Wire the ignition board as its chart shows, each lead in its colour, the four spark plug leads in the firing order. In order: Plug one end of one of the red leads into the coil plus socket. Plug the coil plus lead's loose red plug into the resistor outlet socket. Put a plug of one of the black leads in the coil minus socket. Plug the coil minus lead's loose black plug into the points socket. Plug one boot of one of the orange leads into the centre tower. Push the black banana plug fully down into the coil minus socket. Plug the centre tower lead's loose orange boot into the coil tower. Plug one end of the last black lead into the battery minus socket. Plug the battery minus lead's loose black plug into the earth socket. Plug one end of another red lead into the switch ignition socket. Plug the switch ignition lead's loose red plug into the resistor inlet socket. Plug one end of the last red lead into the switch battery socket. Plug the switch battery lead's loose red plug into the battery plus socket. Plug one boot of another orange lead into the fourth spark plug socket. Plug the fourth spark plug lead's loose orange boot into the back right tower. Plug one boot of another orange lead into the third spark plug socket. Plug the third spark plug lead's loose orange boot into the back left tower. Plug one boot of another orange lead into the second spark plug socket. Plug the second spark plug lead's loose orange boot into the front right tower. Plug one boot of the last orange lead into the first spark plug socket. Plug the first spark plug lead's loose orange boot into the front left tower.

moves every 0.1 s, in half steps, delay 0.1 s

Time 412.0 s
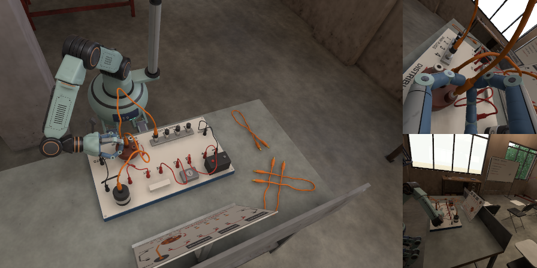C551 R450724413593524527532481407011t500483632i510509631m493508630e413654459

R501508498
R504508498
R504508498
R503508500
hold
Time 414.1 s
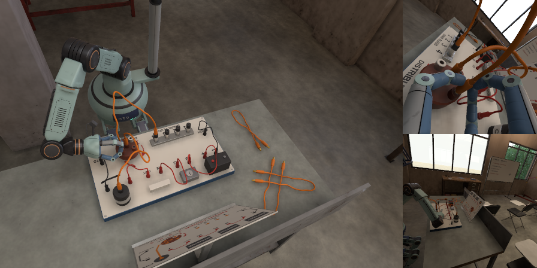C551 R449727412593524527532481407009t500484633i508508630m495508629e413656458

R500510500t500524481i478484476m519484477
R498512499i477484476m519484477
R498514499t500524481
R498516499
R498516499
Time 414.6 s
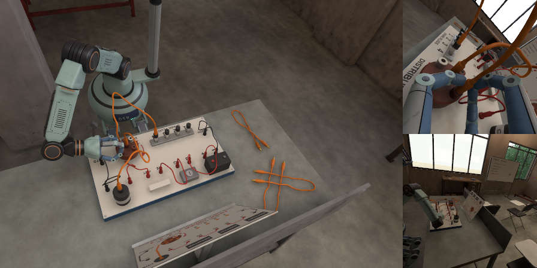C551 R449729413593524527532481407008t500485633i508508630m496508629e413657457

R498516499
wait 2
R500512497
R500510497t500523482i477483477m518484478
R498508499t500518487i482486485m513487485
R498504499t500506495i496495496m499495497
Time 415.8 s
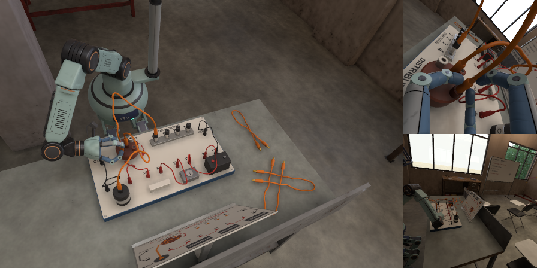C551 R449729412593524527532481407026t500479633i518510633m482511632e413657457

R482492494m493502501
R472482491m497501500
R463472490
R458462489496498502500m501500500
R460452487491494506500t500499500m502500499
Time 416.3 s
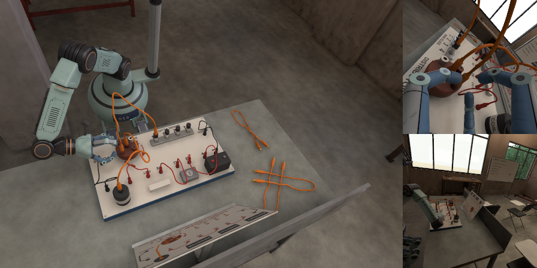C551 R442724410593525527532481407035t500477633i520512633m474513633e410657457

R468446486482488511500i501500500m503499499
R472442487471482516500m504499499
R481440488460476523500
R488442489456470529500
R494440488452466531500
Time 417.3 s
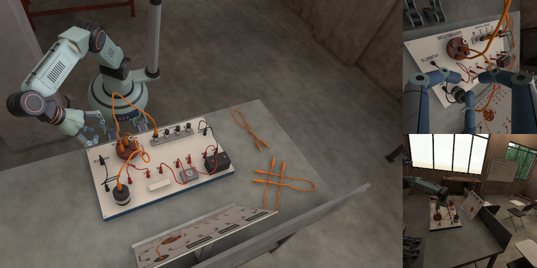C551 R432693404551582527584459465033t500476633i521512633m479512632e418644471

R511432498460458533500
R511432498463456532500
R511440498468460529500
R508450499474468525500
R504464501481476518500
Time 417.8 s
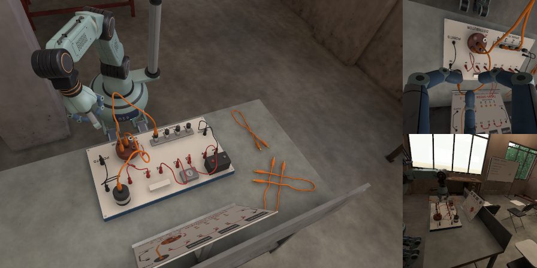C551 R434676403517598508598482512033t500476633i521512633m479512632e425638481

R504478501489484512500
R503490500
R500498500499498502500
hold
R500500500
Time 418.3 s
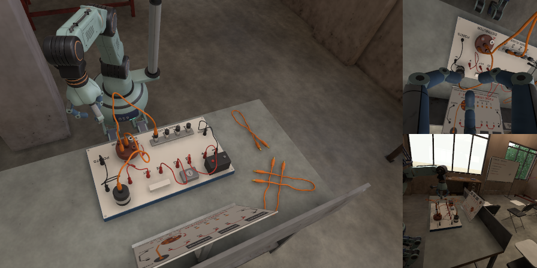C551 R434672403509600502597491524033t500476633i521512633m479512632e427637484

hold
hold
B500502500
B501505500
B502509500
B503512500
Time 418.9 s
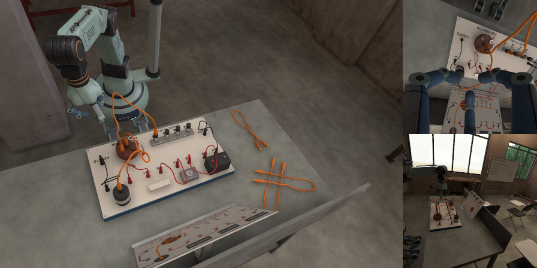C551 R435672403509600502597491523033t500476633i521512633m479512632e428637484

B503515500
B504519501
B505522501
B505524500
B505527500
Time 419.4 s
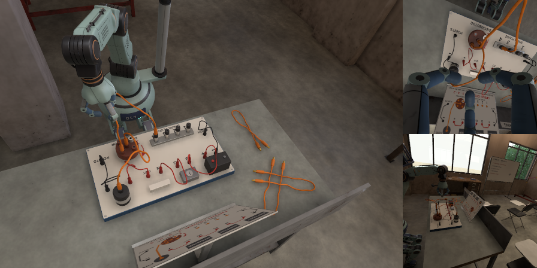C551 R445672406509600502597491524033t500476633i521512633m479512632e437637486

B506529501
B507531501
B507534501
B507536500
B508536500
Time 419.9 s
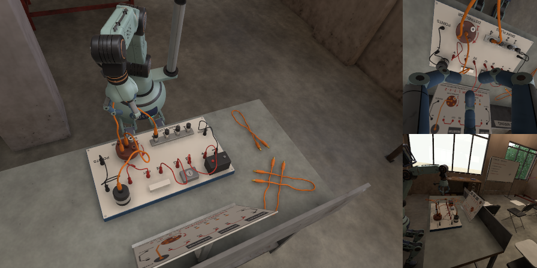C551 R463672410509600502597491524033t500476633i521512633m479512632e454637490

B508537501
B508538501
B508539501
B508538501
B508538501
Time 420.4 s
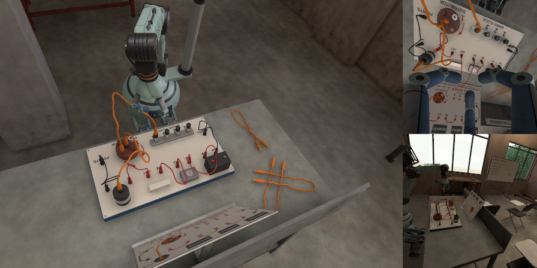C551 R484672415509600502597491524033t500476633i521512633m479512632e475637495

B508537500
B508536500
B507535501
B507534501
B507531501
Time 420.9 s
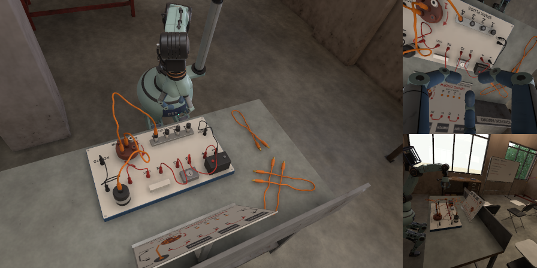C551 R504672419509600502597491524033t500476633i521512633m479512632e495637500

B506529500
B506528500
B505525501
B504522501
B504518500
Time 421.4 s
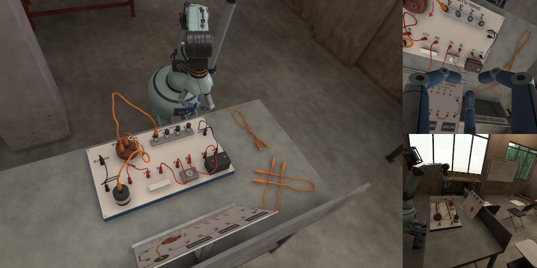C551 R520672423508600502597491525033t500476633i521512633m479512632e511637504

B504515500
B503512500
B502509500
B501506500
hold
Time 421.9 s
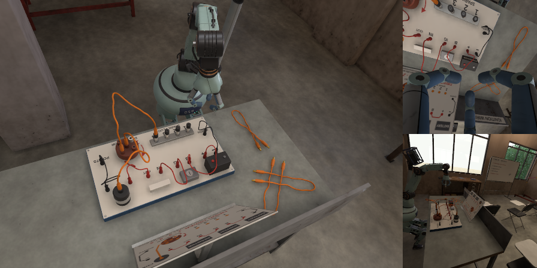C551 R527672425508600502597491525033t500476633i521512633m479512632e519637505

hold
hold
hold
hold
R510508503
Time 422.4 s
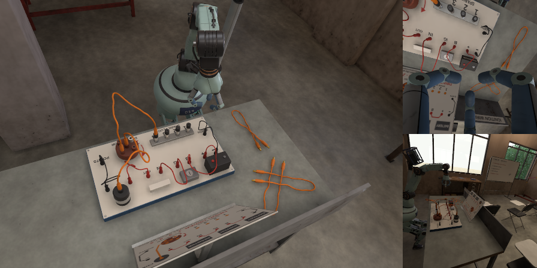C551 R527672425509600502597491525033t500476633i521512633m479512632e519637506

R524518508
R543530512
R560544517503498500500
R576558522
R588566526501498498500
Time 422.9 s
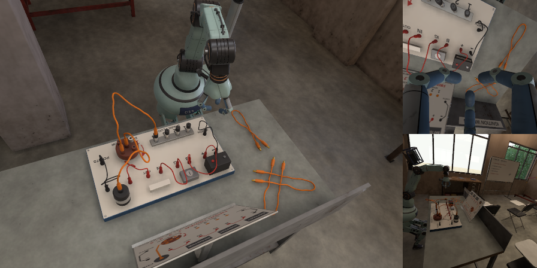C551 R538681428508600504596491525033t500476633i521512633m479512632e522635509

R591568528
R592570527500496497500
R592574527
R588578526
R585584524
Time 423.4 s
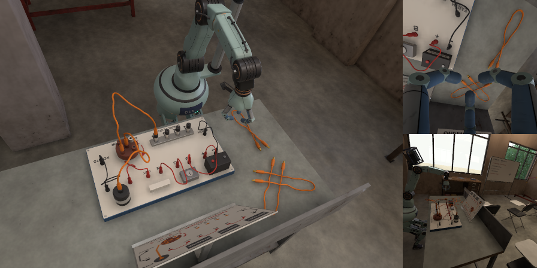C551 R563701436509600504596490527033t500476633i521512633m479512632e526634514

R580586520500500500500
R574592518500502500500
R570596517
R570598517498504499500
R565594516498504499500
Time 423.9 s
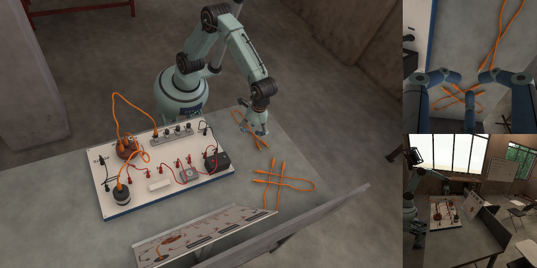C551 R584726441508600504596491526033t500476633i521512633m479512632e533637509

R556582515498504499500
R549568512498504499500
R536548509
R521530506
R510516503
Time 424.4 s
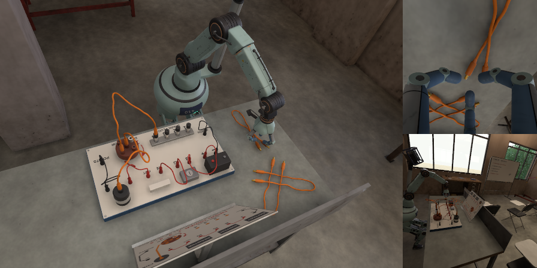C551 R597745445508600502597492523033t500476633i521512633m479512632e542643503

hold
hold
hold
R500518503494492501500
R502538507490484500500
R504548511489480502500
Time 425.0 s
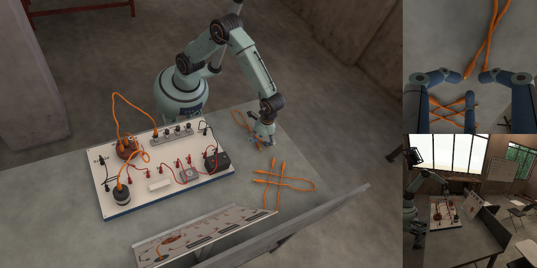C551 R598748445508600501596492526033t500476633i521512633m479512632e543644502

R504550511489480502500
R504538505493488500500
R502522501i499500500
R500510500t500502499i497498499m503498499
R500504500t500504500i496498500m504498500
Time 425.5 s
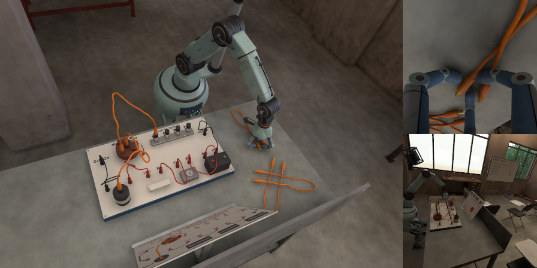C551 R599758447508600495592494539033t500476633i521512633m479512632e546646501

R500504500t500504500i496498500
R500504497t500504501i496498501m504498501
R500504497t500503500i496498500m504498500
Rt500504500i496498500m504497500
R500504500499500502500t500504500i496497500m504497500
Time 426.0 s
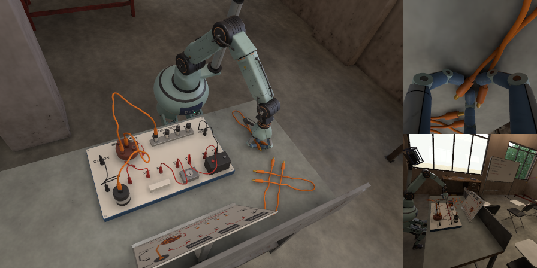C551 R599759447508600495592494539022t500481633i516510633m484510633e546646501

Rt500499500i496497500m499500500
Rt500500499i500499500m501499499
Rt500503498i498498498m504497497
Rt500506497i495497497m507496496
Rt500506497i494496497m507495496
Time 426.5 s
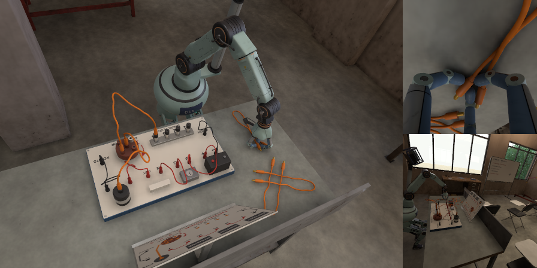C551 R599759447508600495592495539018t500482633i514508632m486509633e546646501

hold
hold
hold
hold
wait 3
R501496498
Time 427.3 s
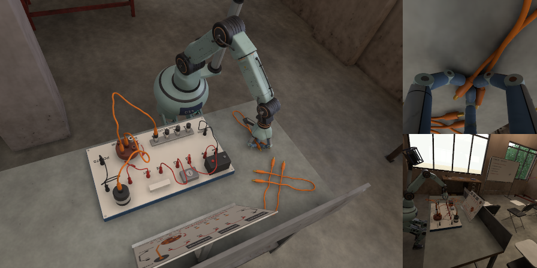C551 R599759447508600495592495539014t500483633i511508631m489508631e546646501

R501490498
R500486500
R500482500
R500478500
R500476500
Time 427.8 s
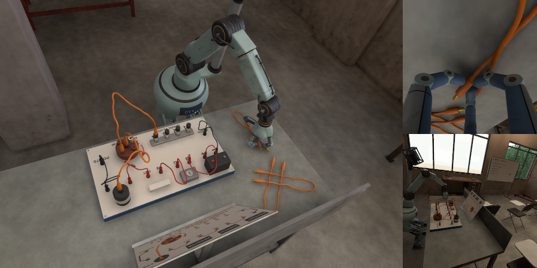C551 R599755446508600494592495539013t500483633i511508631m489508631e545645502

R500476500i498497498m503496498
R500478500
R500484500
R500488500
hold
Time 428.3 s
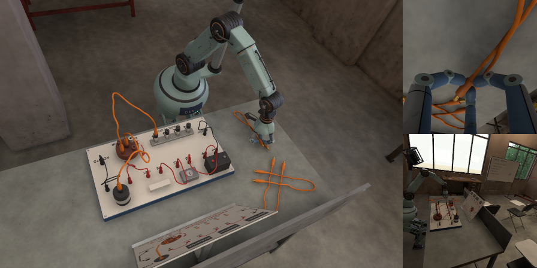C551 R599750446508600494592495539013t500483633i511508631m489508632e543643504

hold
hold
R496488499496504495500
R490472497493508490500t500508495i494495495m507494494
R482448494486512482500t500512493i489492491m512491490
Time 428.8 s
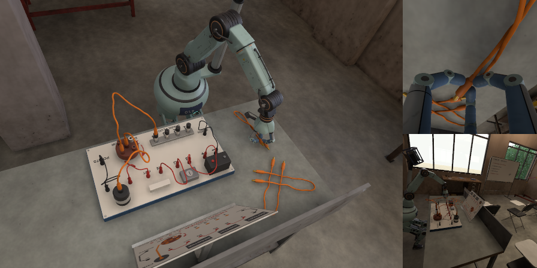C551 R598748446510599492593493537013t500483633i511508631m489508632e542642505

R477430490481518476500t500513492i488492490m513491489
R472410491477524468500i489492491m510491492
R470396490475526464500t500510494i493493494m505491495
R468386489476528465500
R471384488481526468500i493492494
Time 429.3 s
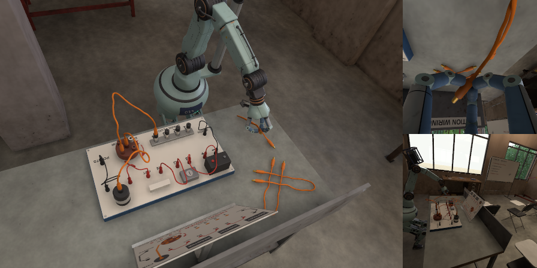C551 R592725443533589469594473521010t500484632i509508630m494508630e526631522

R477384488487524470500t500512493i491491492m505490493
R480386487490522473500t500513491i490490490m507488491
R480386487492520474500t500514491i488489489m508487490
R478386489493518472500
R481384488493518472500t500514491i489489489
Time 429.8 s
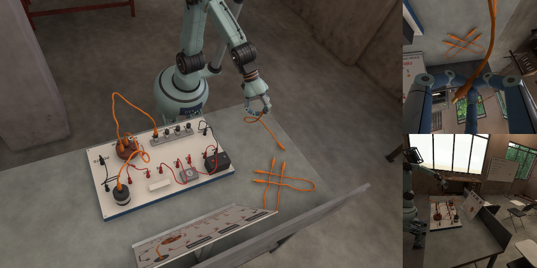C551 R586692439546574451586449505009t500484632i508508630m494508630e513627540

R481386488495516474500
R481388488495516474500
R478394486495516474500
R468418483501518476500
R456448479507520478500
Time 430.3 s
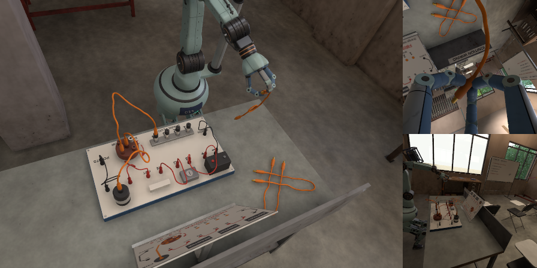C551 R580661435554558440570429495009t500484632i508507630m494508630e510627551

R440486473516522479500
R428516469523524480500m507486491
R418542466530526477500
R409560464534528475500t500513492i492489491m505487493
R407568468535528474500t500510494i495491494m502489496
